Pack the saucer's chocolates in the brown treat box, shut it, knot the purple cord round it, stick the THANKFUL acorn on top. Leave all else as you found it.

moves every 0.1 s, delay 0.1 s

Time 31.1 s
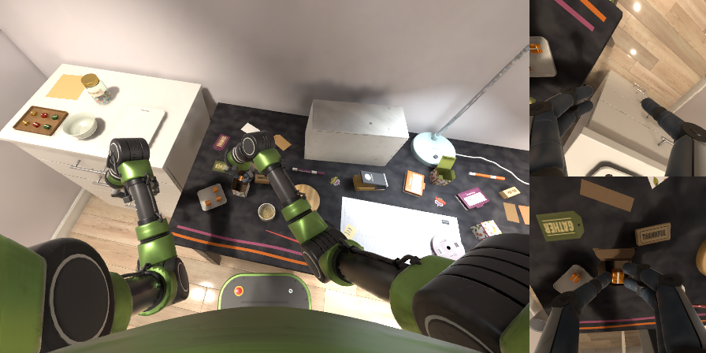C562 R475695352500600500598500478015t500483645i512515646m488515647e534649273 L392686331500600501405501470065t500542642i512459642m488459643e436654258 E500562

R498516496t500502499i500498499m500497499
R500513498t500501500i500499500m500499500
Rt500499500i500501500m500501500
Rt500498500i500503500m500502500
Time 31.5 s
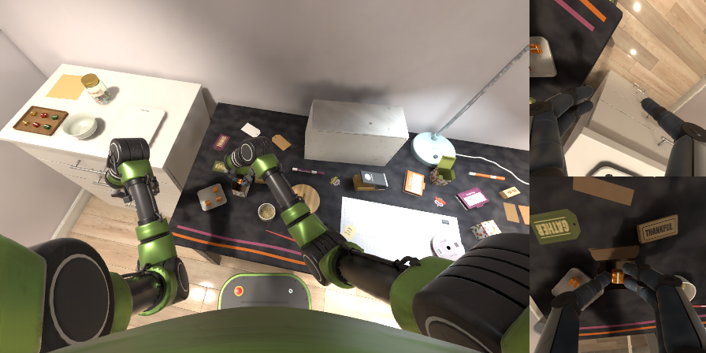C562 R474700351500600500596500473015t500483645i512515646m488515647e534649272 L392686331500600501405501470065t500542642i512459642m488459643e436654258 E500562

Rt500497500i500504500m500504500
Rt500496500i500504500m500504500
Ri500504500m500504500
hold
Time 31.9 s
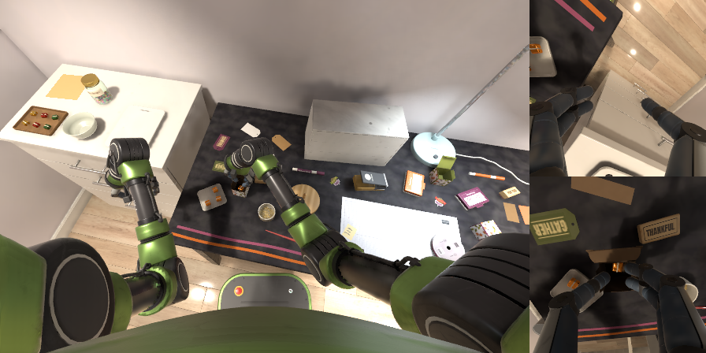C562 R474701351500600500596500473022t500480645i512518646m488519647e534649272 L392686331500600501405500470065t500542642i512459642m488459643e436654258 E500562

R500497499t500499500
R493486497
R484475494501499500500t500498500i500502500m500502500
R473476491500493500500
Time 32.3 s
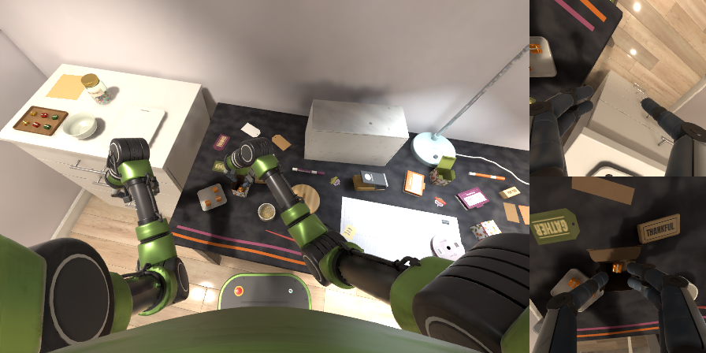C562 R473700351500600500596500473026t500478645i512521646m488521647e534649272 L392686331500600501405500470065t500542642i512459642m488459643e436654258 E500562

R465485490500485500500m500501500
R463495493500477500500
R466501496500471500500
R470504498500467501500
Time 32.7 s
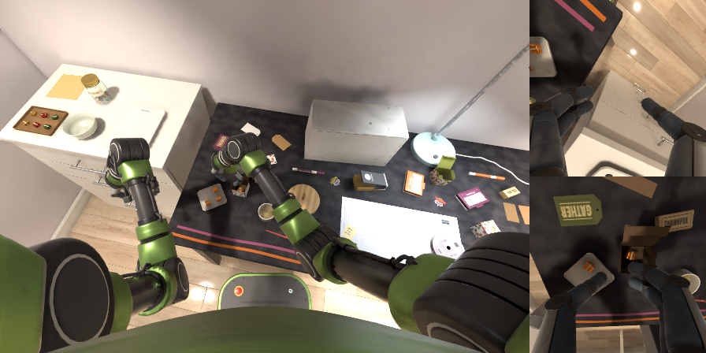C562 R463694349501600501599499486029t500476645i512523646m488523647e529647275 L392686332500600501405500470065t500542642i512459642m488459643e436654258 E500562

R473505499500464501500
R474505500500464501500
R476508500500466501500
R480517500499473500500
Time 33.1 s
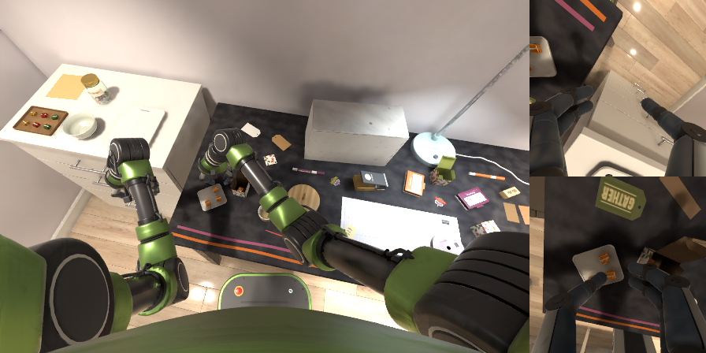C562 R453696349500600501597499525029t500476645i512523646m488523647e522641283 L392686331500600501405500470065t500542642i512459642m488459643e436654258 E500562

R486525499499480500500
R493521499500488500500
hold
hold
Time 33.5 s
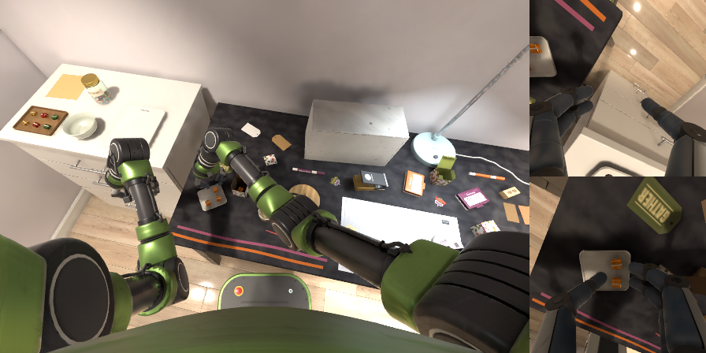C562 R448703349501600500587499550029t500476645i512523646m488523647e516635290 L392686331500600501405500470065t500542642i512459642m488459643e436654258 E500562

hold
hold
R501500499
R501506499500503500500
